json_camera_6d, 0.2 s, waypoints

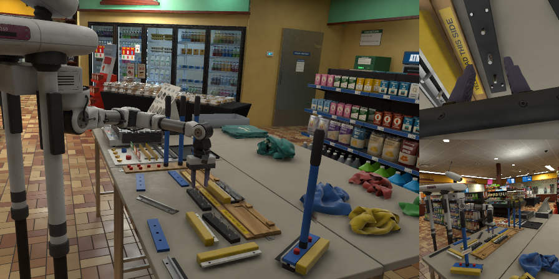R -41 184 1376, -6 97 24, -92 3 -39, 45. Base. Camera 583, 6 -97 -24
{"arm": {"position": [-0.041, 0.184, 1.376], "rotation": [0.388, 0.243, -0.889, -0.919, 0.034, -0.392], "gripper": 0.045}, "base": [0.000, 0.000, 0.000]}

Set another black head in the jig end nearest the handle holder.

{"arm": {"position": [-0.041, 0.188, 1.378], "rotation": [0.388, 0.244, -0.889, -0.919, 0.029, -0.393], "gripper": 0.045}, "base": [0.000, 0.000, 0.000]}
